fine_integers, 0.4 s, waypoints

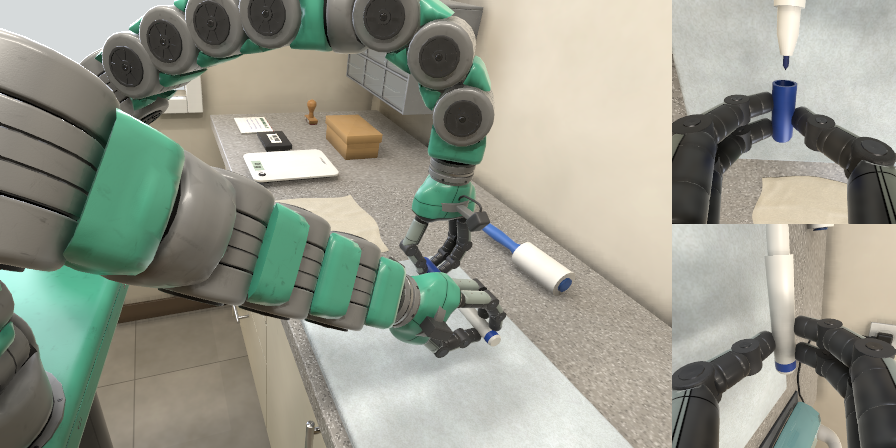R 673 -252 95, 86 15 -49, 49 8 87, 11, tips 0 -14 144, 12 14 146, -12 14 146. L 657 -120 97, 1 -2 -100, -99 -17 -1, 11, tips 0 13 145, 12 -15 146, -12 -15 146. Camera 378 -620 487, 21 83 -52, 98 -19 8
67288,-25180,9536,14585,17343,10112,1086,0,-1408,14406,1152,1383,14618,-1151,1392,14612,65650,-12044,9716,23927,-20247,281,1090,0,1337,14454,1152,-1460,14595,-1151,-1466,14592

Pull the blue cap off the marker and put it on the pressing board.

67284,-25171,9507,14595,17339,10110,0,0,1205,12999,1151,-959,13508,-1151,-945,13506,64930,-7497,9813,24064,-20190,236,0,0,-1554,12815,1152,871,13525,-1151,865,13526
